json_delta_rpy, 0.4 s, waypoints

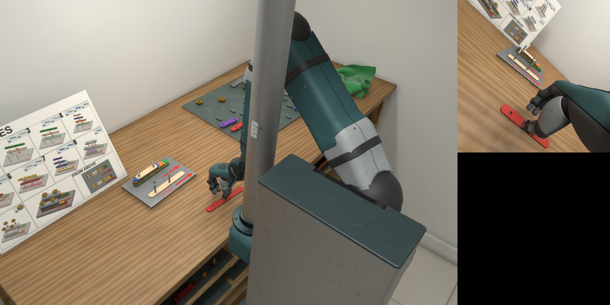R 120 432 42, 4 2 -100, 13 99 3, 20, tips 15 29 124, 24 65 126, 6 64 125. Base. Camera -525 -151 924, 58 50 -64, 67 -74 3

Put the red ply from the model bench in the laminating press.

{"arm": {"position": {"x": 0.2, "y": -0.7, "z": -29.3}, "rotation": {"roll": 0.2, "pitch": 0.1, "yaw": -0.1}, "thumb": {"thumb_x": -0.1, "thumb_y": -0.8, "thumb_z": 0.0}, "index": {"index_x": 0.0, "index_y": -0.1, "index_z": 0.0}, "middle": {"middle_x": 0.0, "middle_y": -0.1, "middle_z": 0.0}}}
